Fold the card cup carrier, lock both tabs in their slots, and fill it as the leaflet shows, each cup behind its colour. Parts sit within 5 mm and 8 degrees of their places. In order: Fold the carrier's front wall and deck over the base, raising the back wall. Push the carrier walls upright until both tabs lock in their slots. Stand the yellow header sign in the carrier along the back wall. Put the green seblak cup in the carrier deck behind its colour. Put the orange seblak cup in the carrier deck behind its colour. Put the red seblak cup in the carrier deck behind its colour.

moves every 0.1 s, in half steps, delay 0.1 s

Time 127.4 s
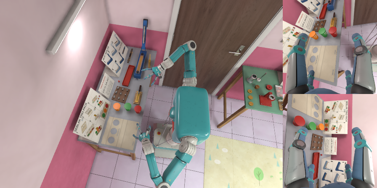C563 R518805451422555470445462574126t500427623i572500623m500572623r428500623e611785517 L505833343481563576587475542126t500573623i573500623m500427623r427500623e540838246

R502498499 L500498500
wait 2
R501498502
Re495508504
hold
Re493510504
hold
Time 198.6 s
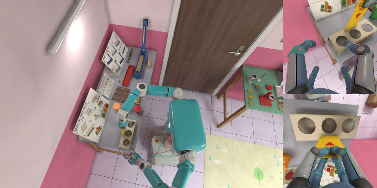C563 R465861359495598482417486445002t500493622i507500623m500508622r493500623e506821429 L482864303444567549512448584090t500552623i551500623m500448623r448500623e550788231

R502508490510500499500i477497484r523496484
R499510490510500499500i477496484r523496484
R499514490509500498500i477496484r523496484
R501518492506500498500i477496484r523496484
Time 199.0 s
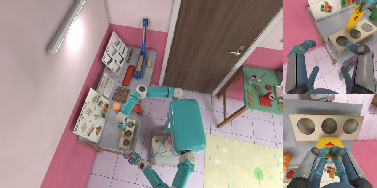C563 R465863357496599489417491445002t500493623i507500623m500508622r493500623e505821423 L482864302444567549512448584090t500552623i551500623m500448623r448500623e550788231

R500522494504500499500i477496484r523496484
R499524498t500515490i477496483r523496483
R500524500499500498500i477496483r523496483
R500520500i477496483r523496483
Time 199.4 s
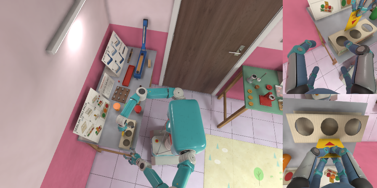C563 R464869355498600493417494444002t500493623i507500623m500508622r493500623e505823419 L482864302444567549512448584090t500552623i551500623m500448623r448500623e550788231

Ri477496484r523496484
Ri477496484r523496484
R503498500i477496484r523496484
Ri477496483r523496484
Rt500494499i504500500m500504500r496500500
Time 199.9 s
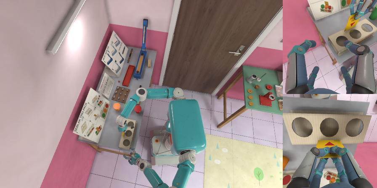C563 R464871355499600492417494444002t500493623i507500623m500508622r493500623e505825420 L482864303444567549512448584090t500552623i551500623m500448623r448500623e550788231

hold
Ri504500500m500504500r490500504
Rt500494499i504500500m500504500r490500504
Rt500491501i504500500m500504500r490500504
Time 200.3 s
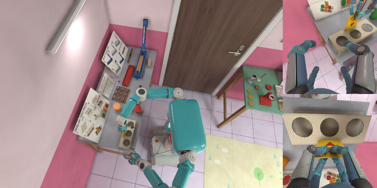C563 R464872355499600492417494445011t500487622i511500623m500511622r487500625e505825420 L482864303444567549512448584090t500552623i551500623m500448623r448500623e550788231

Rt500489503i504500500m500504500r490500503
Rt500486504i504500500m500505501r490500503
Rt500486503i504500500m500507502r489500503
Rt500488501i504500500m500508502r489500502
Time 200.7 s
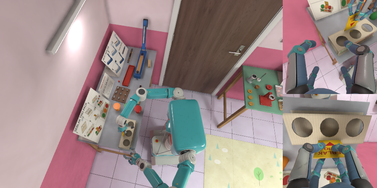C563 R464872355499600492417494445026t500476624i514500623m500515622r477500628e505825420 L482864302444567549512448584090t500552623i551500623m500448623r448500623e550788231

Rt500489500i504500499m500508502r489500501
Rt500489500i504500500m500508502r489500501
Rt500488499i505500500m500508501r489500500
Rt500489499i506500501m500507501r489500500
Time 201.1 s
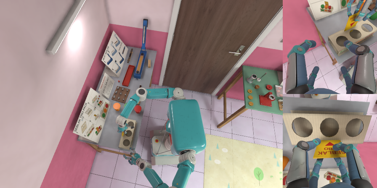C563 R464872355499600492417494445052t500460625i519500622m500525624r463500631e505825420 L482864302444567549512448584090t500552623i551500623m500448623r448500623e550788231

Rt500489498i506500500m500507500r489500499
Ri506500500m500507500r489500499
Ri507500501m500507500r489500499 Le502516485
Ri507500501m500508500r489500498 Le503528479
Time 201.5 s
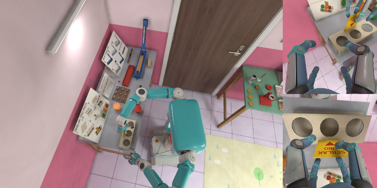C563 R464872355499600492417494444071t500448623i526500622m500533625r451500630e505825420 L481864303444567549512448584090t500552623i551500623m500448623r448500623e550788231

Ri507500501m500508500r489500498 Le504530478
Ri507500500m500508500r489500497 Le503532479
Ri507500500m500508500r489500497 L503496500e503534479
Ri507500500m500507499r489500497 Le503534479
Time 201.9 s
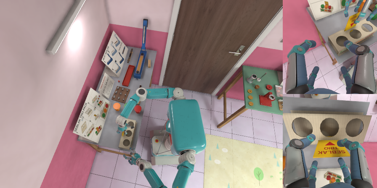C563 R464872355499600492417494444080t500447623i532500623m500540625r440500628e505825420 L481864303444567549512448584090t500552623i551500623m500448623r448500623e550794226

Rm500507499r490500496 Le504532480
Rm500507499r490500496 Le503536482
Ri502500500m500507499r491500496 Le503536482
Rr490500495 Le502534485
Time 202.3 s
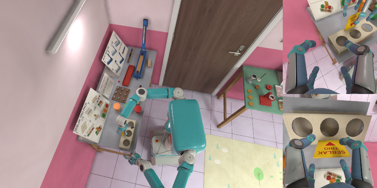C563 R464872355499600492417494444088t500447623i539500623m500549624r427500624e505825420 L482864302444567549512448585090t500552623i551500623m500448623r448500623e551801222

Rr492500496 L503498500502500499500e501532489
Rr494500496 Le501534489
Rr494500496 Le501534489
Rr495500497 Le499538490
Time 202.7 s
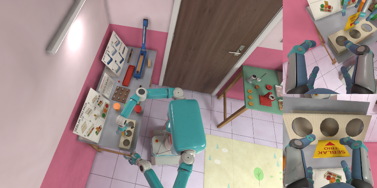C563 R464872355499600492417494445092t500447623i539500623m500553623r418500619e505825420 L482864302445567549511447584090t500552623i551500623m500448623r448500623e551809219

R503492500r493500495 L500496497500502500500e502534490
R503470500r494500495 L499494487500506500500e511518491
R504448505500504500500 L497492476500510500500
R515450514497510500500 L496490471500512500500
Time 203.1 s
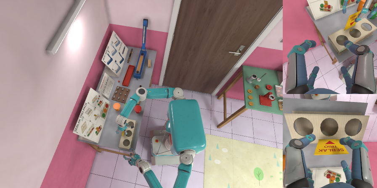C563 R464868355499600492417494445092t500447623i539500623m500553623r413500616e505823420 L481864301446567551514447584090t500552623i551500623m500448623r448500623e552815217

R524468521493518501500 L495490470500512500500
R531486529490526504500r496500497 L496488471500514500500
R535498533488530505500 L497490473500512500500
R532502536487530503500e507500571 L498492483501508502500
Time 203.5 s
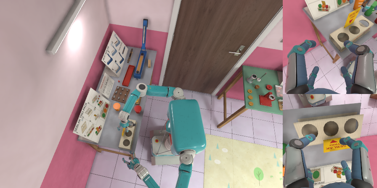C563 R469862360495599487409490459092t500447623i539500623m500553623r412500616e506821429 L480862294451567556521447582090t500552623i551500623m500448623r448500623e557814215

R526500538487530503500e512502572
R522500540487532503500r496500497e514506567
R517500541486532502500
R517500541486532502500
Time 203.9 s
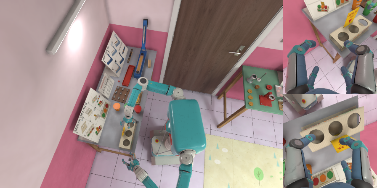C563 R474863369488597479403484483092t500447623i539500623m500553623r410500614e508821444 L479862293452567557524447581090t500552623i551500623m500448623r448500623e558814214

R514500541489532502500r497500497
R513500539489532502500r497500497
R513500539487532503500r497500497
R513500542488532505500
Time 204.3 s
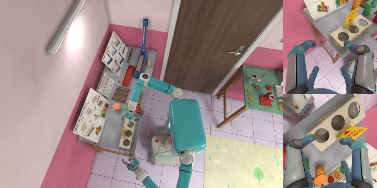C563 R477863377480594473402482508092t500447623i539500623m500553623r408500613e512823457 L479862293452567557524447581090t500552623i551500623m500448623r448500623e558814214

R513500542487532503500r496500497
R512500540487532503500
R512500540487532503500
R512500540487532503500r497500497
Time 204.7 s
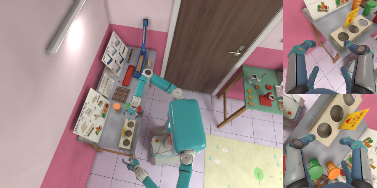C563 R479864386471591470408481534092t500447623i539500623m500553623r407500611e519824468 L479862293452567557524447581090t500552623i551500623m500448623r448500623e558814214

R512500540487532503500r497500497
R512500540487532503500r497500497
R512500540489532502500t500501500
R512500540487532503500
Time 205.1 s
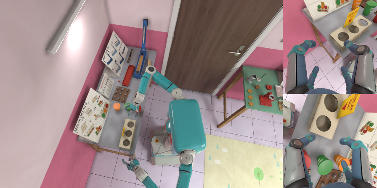C563 R481864395461587470419483557092t500447623i539500623m500553623r406500611e526825478 L479862293452567557524447581090t500552623i551500623m500448623r448500623e558814214

R510500539488532505500e539492538
R509500540488532505500
R507502542487530503500
R504504541487532503500
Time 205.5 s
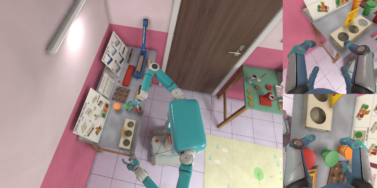C563 R483865404451583473436487576092t500448623i539500623m500553623r406500611e534824485 L480862293452567557524447581090t500552623i551500623m500448623r448500623e558814214

R502504541487532503500
R497506542487532503500
R493510543487532503500
R487512546487532503500
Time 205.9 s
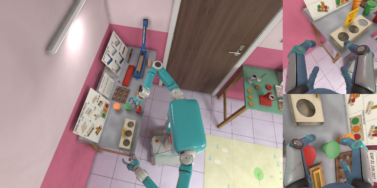C563 R482867413443579477456494590092t500448623i539500623m500553623r406500610e542824491 L480862293452567557524447581090t500552623i551500623m500448623r448500623e558814214

R485512543490530504500
R490506528494518502500r497500497
hold
L502498499
